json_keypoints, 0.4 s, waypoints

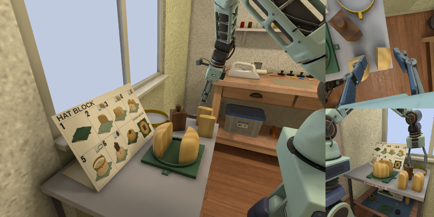R 388 -392 168, 23 -13 -97, 13 -98 16, 74. Base. Camera 249 442 496, 36 -83 -43, -91 -41 2
{"arm": {"points": [361.0, -376.1, 283.4, 382.1, -345.6, 159.9, 394.1, -438.1, 175.3]}, "base": [0.0, 0.0, 0.000]}

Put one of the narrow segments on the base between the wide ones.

{"arm": {"points": [371.7, -416.7, 252.3, 378.0, -370.4, 132.1, 366.1, -464.1, 132.5]}, "base": [-0.1, 0.0, 0.000]}
